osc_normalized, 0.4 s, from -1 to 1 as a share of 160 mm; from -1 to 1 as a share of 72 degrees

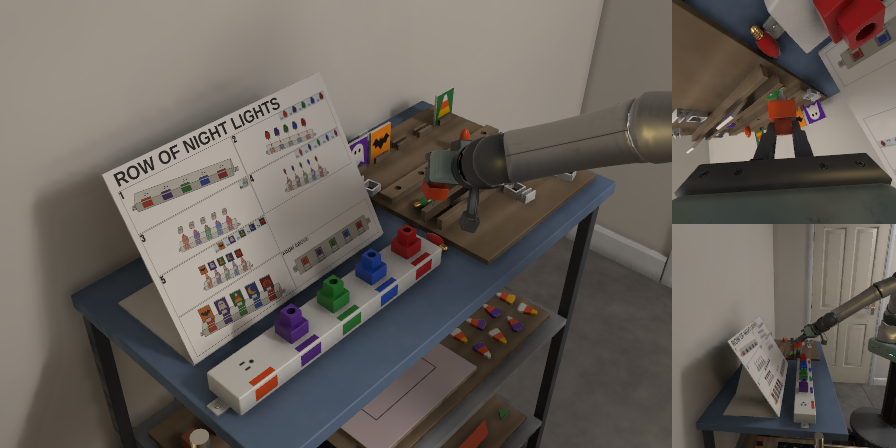R 661 -75 975, 47 -63 -62, 87 45 21, 21. Base. Camera 493 1015 1703, 24 -76 -61, -95 -30 0

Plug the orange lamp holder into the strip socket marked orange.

[0.099, 0.236, 0.098, 0.299, -0.207, -0.182, 0.78, 0.000, 0.000, 0.000]
